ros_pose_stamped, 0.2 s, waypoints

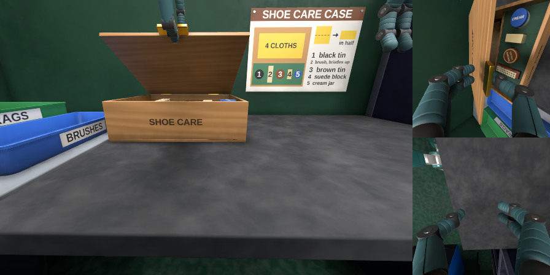R 431 -293 190, 0 0 -100, 100 -2 0, 59, tips 0 -39 145, 12 38 147, -12 38 147. L 571 64 236, 77 0 -64, -64 -1 -77, 24, tips 0 21 145, 12 -20 147, -12 -20 146. Base. Head 0 17. Camera 182 0 124, 96 0 -29, 0 -100 0
right_pose: {position: {x: 0.4314, y: -0.2928, z: 0.1903}, orientation: {x: -0.714, y: -0.700, z: 0.002, w: 0.001}}
right_gripper: {position: 0.0591}
right_thumb: {thumb_x: 0.0000, thumb_y: -0.0386, thumb_z: 0.1454}
right_index: {index_x: 0.0115, index_y: 0.0375, index_z: 0.1467}
right_middle: {middle_x: -0.0115, middle_y: 0.0376, middle_z: 0.1468}
left_pose: {position: {x: 0.5711, y: 0.0637, z: 0.2363}, orientation: {x: -0.642, y: 0.638, z: -0.304, w: 0.299}}
left_gripper: {position: 0.0237}
left_thumb: {thumb_x: 0.0000, thumb_y: 0.0209, thumb_z: 0.1454}
left_index: {index_x: 0.0115, index_y: -0.0198, index_z: 0.1466}
left_middle: {middle_x: -0.0115, middle_y: -0.0200, middle_z: 0.1462}
base: {forward: 0.0000, left: 0.0000, turn_left: 0.000}
head: {pan: 0.000, tilt: 0.299}

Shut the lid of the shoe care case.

right_gripper: {position: 0.0598}
right_thumb: {thumb_x: 0.0000, thumb_y: -0.0388, thumb_z: 0.1454}
right_index: {index_x: 0.0115, index_y: 0.0382, index_z: 0.1468}
right_middle: {middle_x: -0.0115, middle_y: 0.0382, middle_z: 0.1468}
left_pose: {position: {x: 0.5643, y: 0.0639, z: 0.2196}, orientation: {x: -0.642, y: 0.638, z: -0.303, w: 0.298}}
left_gripper: {position: 0.0219}
left_thumb: {thumb_x: 0.0000, thumb_y: 0.0190, thumb_z: 0.1449}
left_index: {index_x: 0.0115, index_y: -0.0201, index_z: 0.1467}
left_middle: {middle_x: -0.0115, middle_y: -0.0204, middle_z: 0.1464}
base: {forward: 0.0001, left: 0.0000, turn_left: 0.000}
head: {pan: 0.002, tilt: 0.297}
